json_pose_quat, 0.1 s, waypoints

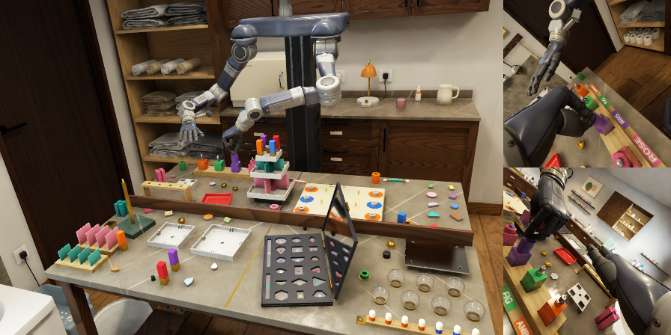R 521 -237 132, 36 30 -88, 68 57 47, 30, tips 55 104 75, 27 143 97, 4 153 102, -18 145 98, -40 123 85. L 467 -63 124, -1 -5 -100, -1 100 -5, 0, tips 14 -42 123, 24 -47 124, 6 -49 124, -10 -41 58, -21 -40 53. Base. Camera 1787 873 752, -77 -50 -40, -51 86 -9
{"right": {"position": [0.521, -0.237, 0.132], "rotation": [0.103, 0.411, 0.879, 0.218], "gripper": 0.030, "thumb": [0.055, 0.104, 0.075], "index": [0.027, 0.143, 0.097], "middle": [0.004, 0.153, 0.102], "ring": [-0.018, 0.145, 0.098], "little": [-0.040, 0.123, 0.085]}, "left": {"position": [0.467, -0.063, 0.124], "rotation": [0.004, 0.004, -1.000, 0.025], "gripper": 0.000, "thumb": [0.014, -0.042, 0.123], "index": [0.024, -0.047, 0.124], "middle": [0.006, -0.049, 0.124], "ring": [-0.010, -0.041, 0.058], "little": [-0.021, -0.040, 0.053]}, "base": [0.000, 0.000, 0.000]}

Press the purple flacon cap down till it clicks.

{"right": {"position": [0.522, -0.238, 0.133], "thumb": [0.056, 0.104, 0.075], "little": [-0.039, 0.123, 0.085]}, "left": {"position": [0.467, -0.064, 0.125], "rotation": [0.005, 0.002, -1.000, 0.026], "thumb": [0.015, -0.053, 0.119], "index": [0.023, -0.046, 0.123], "middle": [0.005, -0.047, 0.123], "ring": [-0.010, -0.041, 0.057], "little": [-0.021, -0.040, 0.052]}}
